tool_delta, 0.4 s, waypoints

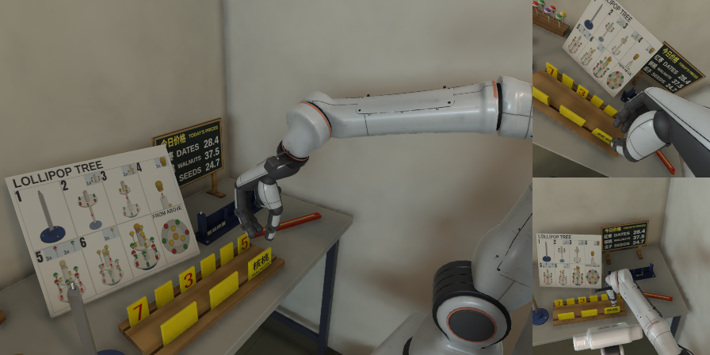R -7 431 662, 8 99 -7, -77 10 63, 20, tips 21 46 177, 34 87 178, 9 87 178, -14 57 94, -30 55 85. Base. Camera 562, 0 41 91, 100 -1 0

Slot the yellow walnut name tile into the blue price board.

R501506534500500500501t500502500i499500500m500499500l500500500 B500500500
